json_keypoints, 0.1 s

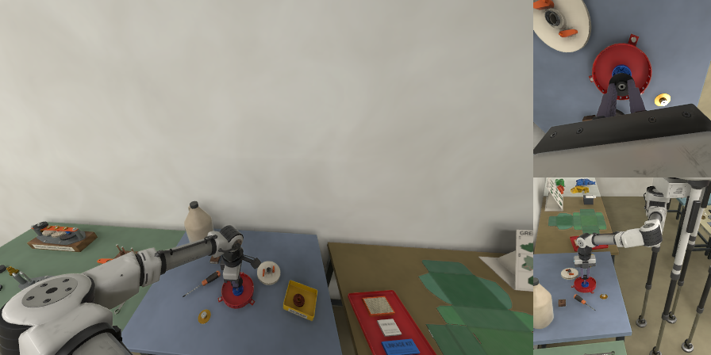R 658 110 78, 0 0 -100, -100 7 0, 20. Base. Camera 261 -1 748, 87 -1 -49, -1 -100 0
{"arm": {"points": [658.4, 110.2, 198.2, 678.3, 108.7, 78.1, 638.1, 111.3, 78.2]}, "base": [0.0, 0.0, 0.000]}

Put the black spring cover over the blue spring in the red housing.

{"arm": {"points": [658.5, 110.2, 193.6, 668.2, 109.3, 73.6, 648.3, 110.6, 73.6]}, "base": [-0.1, 0.1, 0.000]}
